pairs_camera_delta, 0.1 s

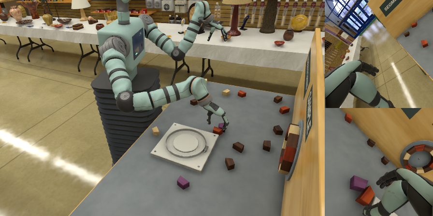R 238 72 974, 8 82 56, 83 26 -49, 54, tips 13 6 105, 17 72 106, 4 73 106. L 332 -417 1352, 7 82 56, -97 -7 24, 81, tips 13 10 103, 18 -89 104, 3 -90 105. Base. Camera 676, -8 -83 -56

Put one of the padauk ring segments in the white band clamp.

R: position x=+4 y=+2 z=+3 rotation rx=+0.3 ry=+2.8 rz=+1.8 grip=+1 index index_x=+0 index_y=+0 index_z=+0 middle middle_x=+0 middle_y=-1 middle_z=+0 | L: position x=+0 y=+0 z=+0 | base forward=+0 left=+0 turn_left=+0.0
